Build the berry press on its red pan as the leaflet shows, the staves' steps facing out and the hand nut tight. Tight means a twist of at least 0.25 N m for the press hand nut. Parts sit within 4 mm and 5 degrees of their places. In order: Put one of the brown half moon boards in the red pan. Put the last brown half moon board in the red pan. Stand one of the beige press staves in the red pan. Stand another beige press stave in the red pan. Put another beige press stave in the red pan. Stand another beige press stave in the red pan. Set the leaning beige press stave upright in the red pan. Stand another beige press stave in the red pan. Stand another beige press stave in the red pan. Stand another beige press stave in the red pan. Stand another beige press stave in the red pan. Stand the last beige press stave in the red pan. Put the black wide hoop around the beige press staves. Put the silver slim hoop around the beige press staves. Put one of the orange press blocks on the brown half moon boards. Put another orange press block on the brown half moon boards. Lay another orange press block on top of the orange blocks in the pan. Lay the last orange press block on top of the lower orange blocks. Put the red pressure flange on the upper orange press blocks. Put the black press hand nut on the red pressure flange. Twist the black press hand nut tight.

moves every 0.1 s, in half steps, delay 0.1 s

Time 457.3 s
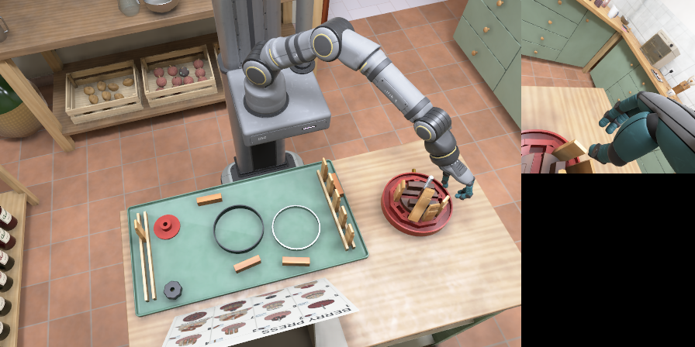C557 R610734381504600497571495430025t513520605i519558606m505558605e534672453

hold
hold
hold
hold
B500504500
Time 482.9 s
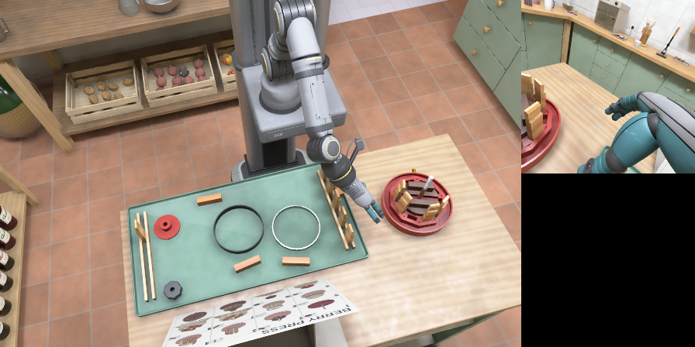C557 R555738374539591515538499408069t513500605i520581606m505582605e510655454

R384470499499536509500t500512500i500490500m500488500
R371474500499540509500t500513500i500490500m500488500
R364480498498542511500t500512500i500490500m500488500
R363484499500544511500t500504500i500489500m500489500
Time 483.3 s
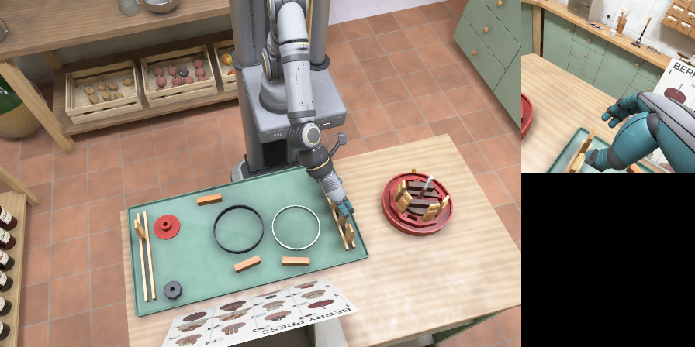C557 R537733374537593506519499402040t513515605i520568606m505567605e507651462

R363486499500544511500t500503500i500494500m500495500
R362488497500544511500t500501500m500499500
R362490497501544513500t501507499i499496499m500498499
R360494498502544512500t500501500i500497500m500499500
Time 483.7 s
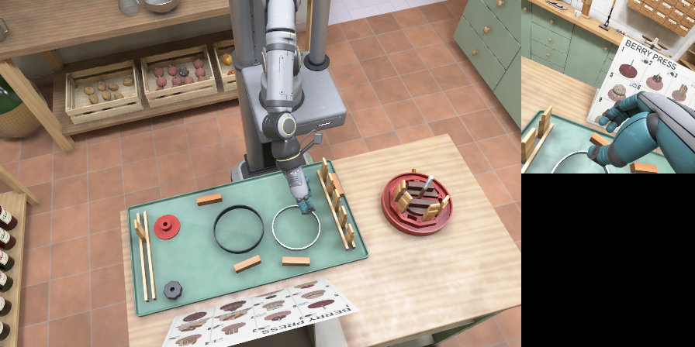C557 R514731374532595498494499400029t513519605i520560606m505560605e503649468

R360496498502546512500t500505499i500496499m500496499
R360500498504544511500t500499500i500501500m500499500
R362502497504544511500i500501500
R362504497504544511500
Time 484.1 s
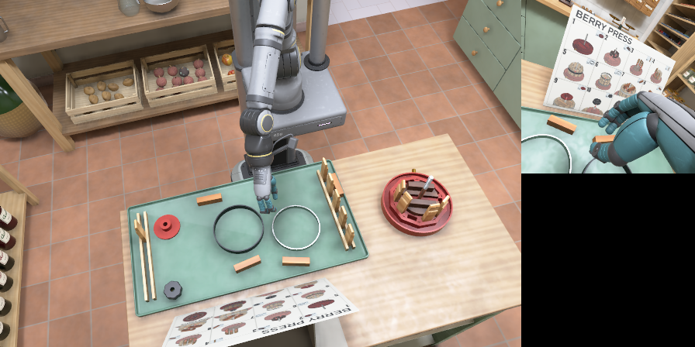C557 R491731373524597492470500405023t513522604i520557605m505557605e502649470

R362506497504546511500
R361508495506546510500
R363512495506544510500
R363514495506544510500
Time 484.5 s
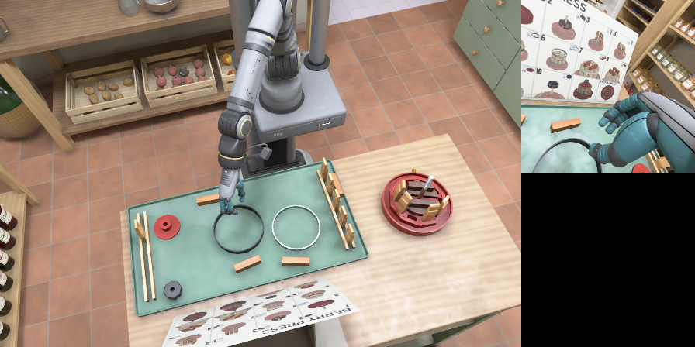C557 R468732373517598490446500416024t513521604i520558605m505558605e501650466

R361516495508544510500
R361518495508544510500
R364522496508544510500
R364524496507544508500
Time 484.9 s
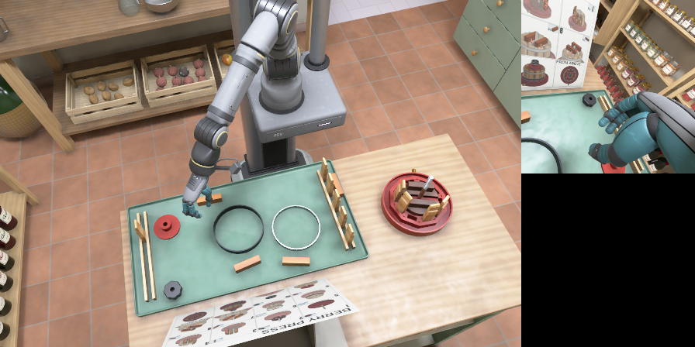C557 R446734372509599491427501431024t513521604i520558605m505558605e500654455

R366526496509544507500
R365528494509544507500
R367532493509542507500
R369534494508542505500
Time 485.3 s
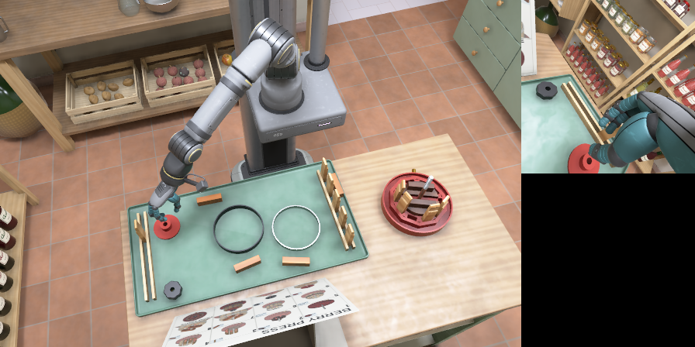C557 R423738372504600494413501452024t513521604i520558605m505558605e496662442

R376536496508540505500
R387540496508536503500
R417552495505526502500
R450560498503516503500
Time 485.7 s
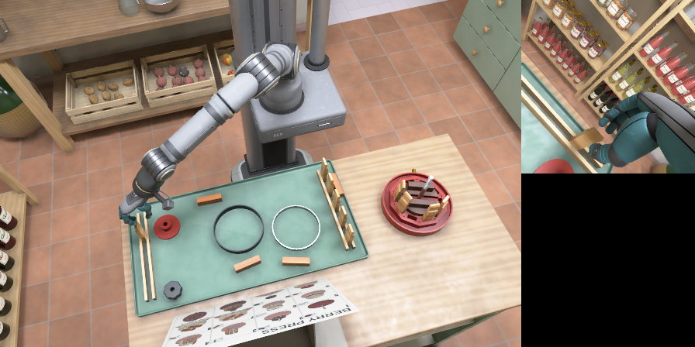C557 R403744371501600499404501472024t513521604i520558605m505558605e488676430

R478562498501508502500
R493554498
R499536498
hold
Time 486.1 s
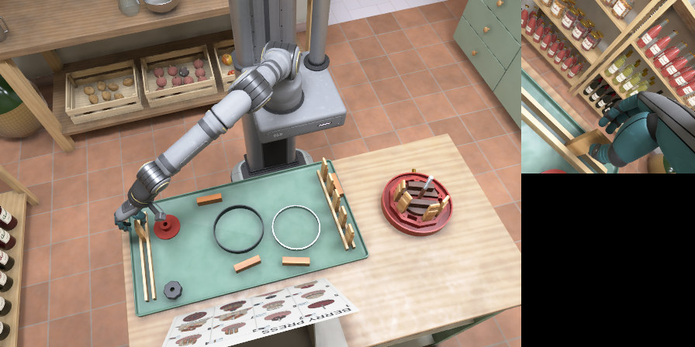C557 R398754371500600500403500477024t513521604i520558605m505558605e483685426

hold
hold
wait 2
Rt500505500i498496500m498496501
Rt500506501
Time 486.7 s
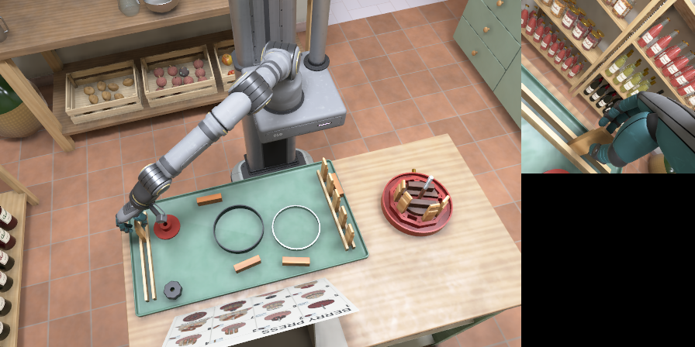C557 R398755371500600500403500477024t513521604i520558605m505558605e483686426

Rt500506500i499496500m499495500
Rt501508500i500496500m500494499
Rt501509499i500496500m500494499
Rt501508499i500495499m500494498
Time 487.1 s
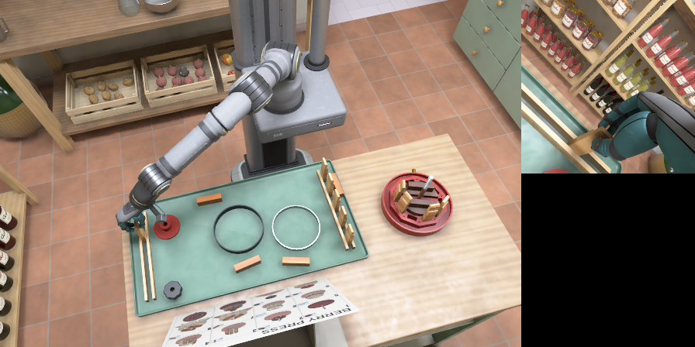C557 R398755371500600500403500477010t514529605i518552606m503551605e483686426

Rt501506499i499494499m500494498
Rt500509497i499494498m501493497
Rt500512496
Rt500514496i500493498
Rt500514495
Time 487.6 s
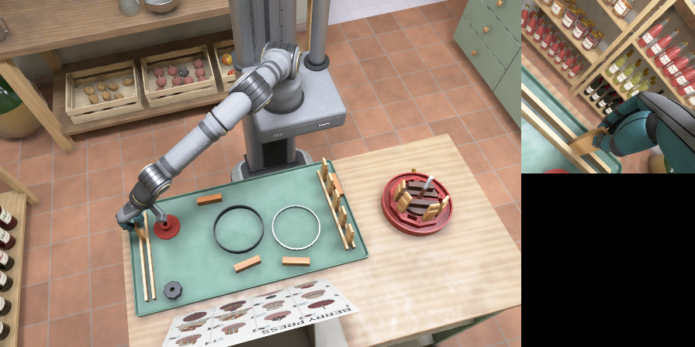C557 R398755371500600500403500477004t514532605i518549605m504548605e483686426

Rt499514495
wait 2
R500488500t498506497
R500474500t497507497
R500458500t497509496
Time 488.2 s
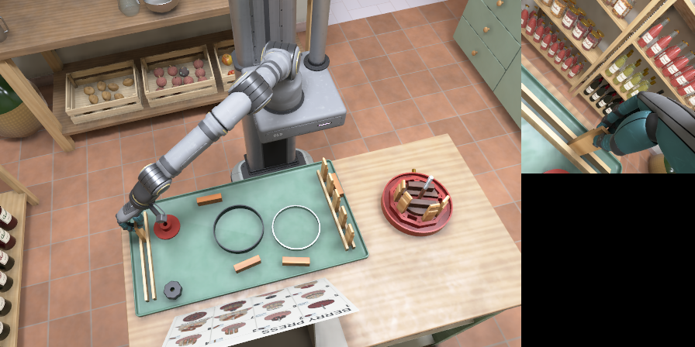C557 R398755371500600500403500477004t513532605i519548605m504548605e483686426

R500448500t498513495
R500448500t499515494
R500454500
R500470500
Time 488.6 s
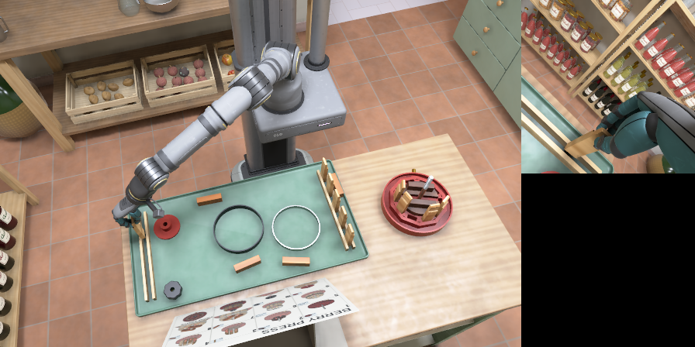C557 R398748371500600500403500477004t511532604i518547605m504548605e483683427

hold
R502494499
hold
hold
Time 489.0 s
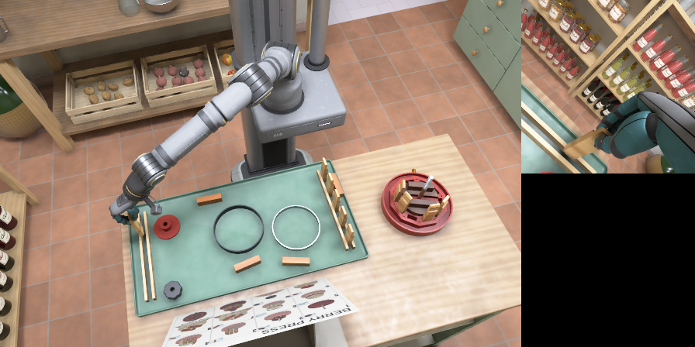C557 R398744371500600500403500477003t511532604i518547605m504549605e483682428

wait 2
R515490499500498500500
R533478498500496500500
R566470494500492500500
R595468491500490500500e576454514
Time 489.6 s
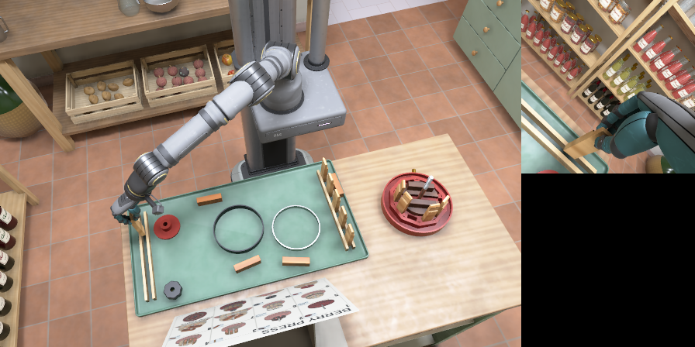C557 R400743371500600500403500476003t511532604i518547605m504549605e485680428

R619470491500488500500
R631474489500486500500
R635476489502484499500
R638478490502484499500
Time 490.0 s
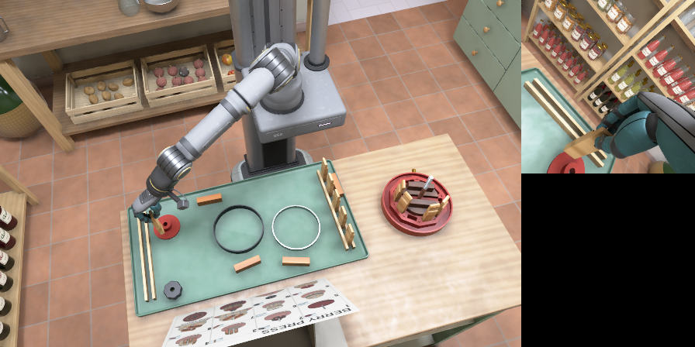C557 R417738369499600499405499470003t511532604i518547605m504549605e498672431

R641480489502484499500
R643480488500484500500
R643480488500484500500
R641480489500484500500
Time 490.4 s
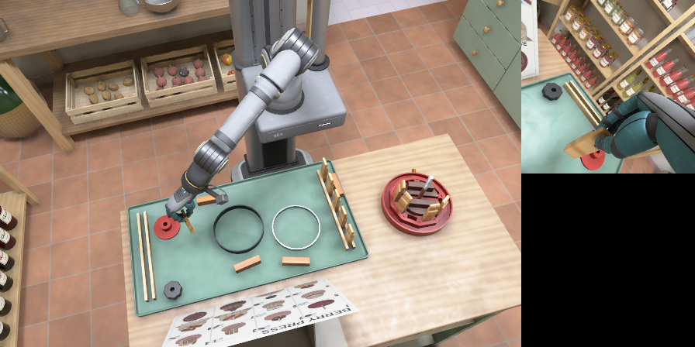C557 R440734367499600499408499461003t511532604i518547605m504549605e512665438

R642480491503484501500
R642480491503484501500
R642482491502484499500
R642482491500484500500
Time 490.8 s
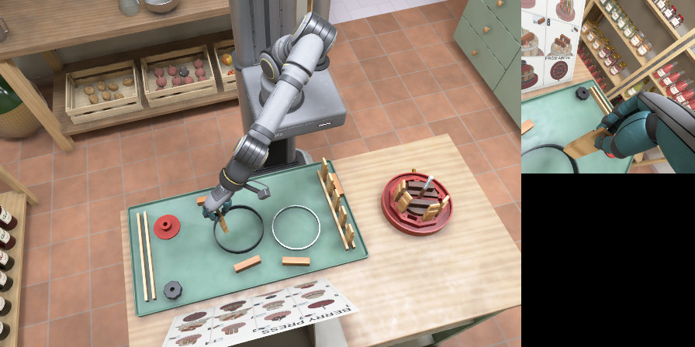C557 R463731366498600499412498453003t511532604i518547605m504549605e522662446

R642482491500484500500
R642480491500484500500
R643480492500484500500
R641480493500484500500
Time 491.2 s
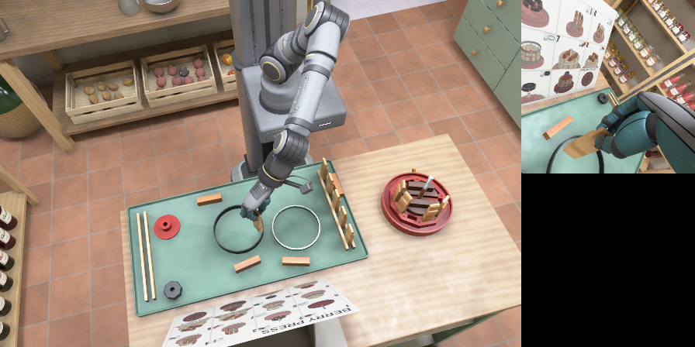C557 R487728364498600499417498445003t511532604i518547605m504549605e530661454

R642480495500484500500e539508530
R642480497500484500500e540512525
R643480499500482500500
R641480500500482500500
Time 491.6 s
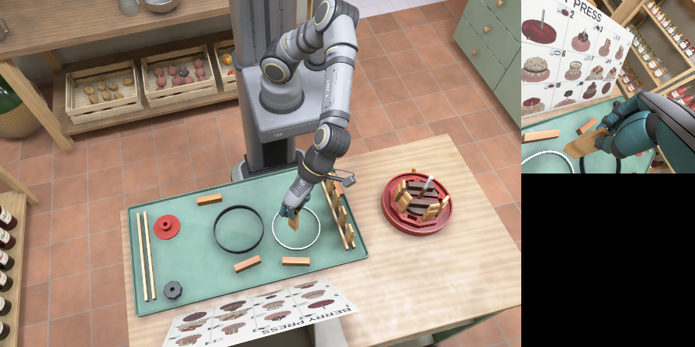C557 R510725363498600499422497437003t511532604i518547605m504549605e536662459

R642480501500482500500
R641480504500484500500
R641480506500484500500
R640482508500484500500
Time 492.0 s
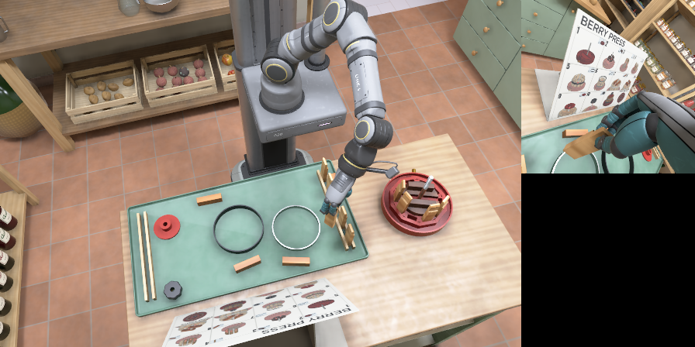C557 R534722363497600498429497430003t511532604i518547605m504549605e542664462

R640482513500484500500
R641482517500484500500
R639480522499484498500
R637480527499482498500
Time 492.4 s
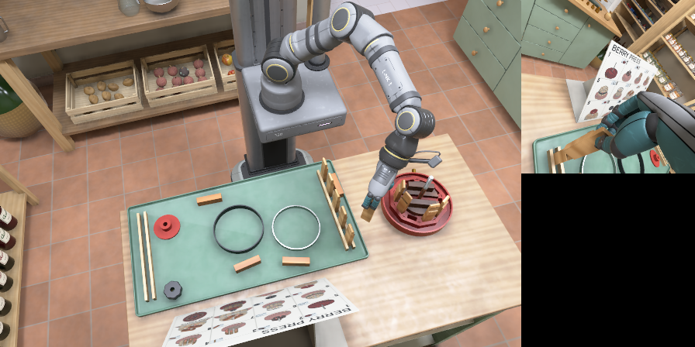C557 R557719365497600498435496424003t511532604i518547605m504549605e547669462

R634482537499484498500
R630490542500484500500
R611520543500486500500
R588554539500488500500
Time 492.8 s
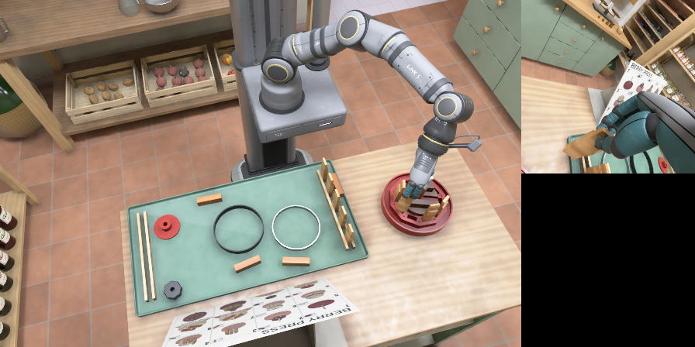C557 R580716371498600497442496418003t511532604i518547605m504549605e551674461

R558584529
R535598519
R516602509e525534516
R508596505
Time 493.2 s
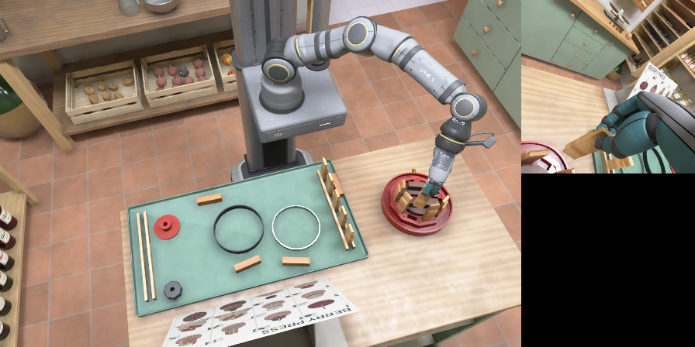C557 R592727376497600497447496416003t511532604i518547605m504549605e556680463

R503582503
R501562502
R499538503
hold
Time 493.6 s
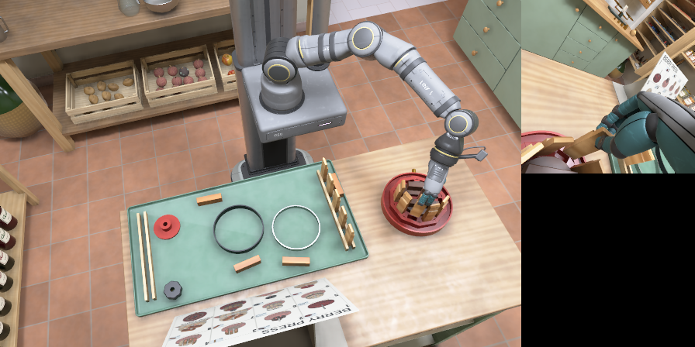C557 R593741377497600497447496416003t510532604i518547605m504549605e559685464

hold
hold
hold
R498504501498498501500
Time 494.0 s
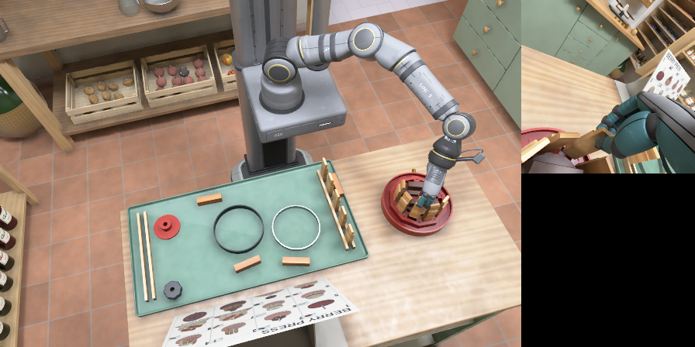C557 R594744377498600497447496415003t510532604i518547605m504549605e560685464

R499508503
R499512503
R498512501
R498512501
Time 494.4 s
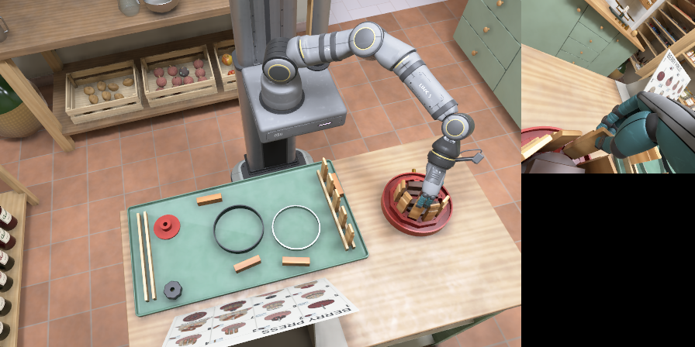C557 R594745378497600496447495415003t510532604i518547605m504549605e560685465

R497514499
R497518499
R497524499
R497528499
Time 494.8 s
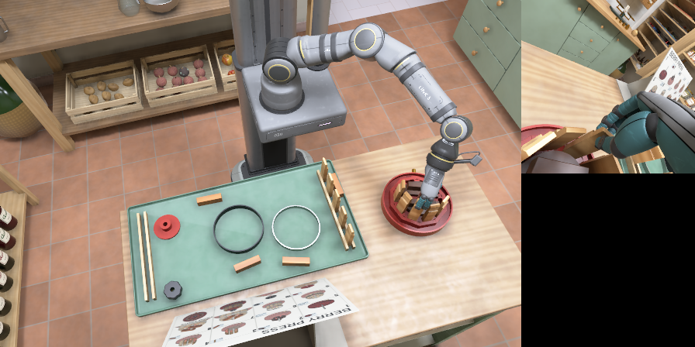C557 R594748378497600496447495415003t510532604i518547605m504549605e560686465

R500528500
R500520500
hold
hold
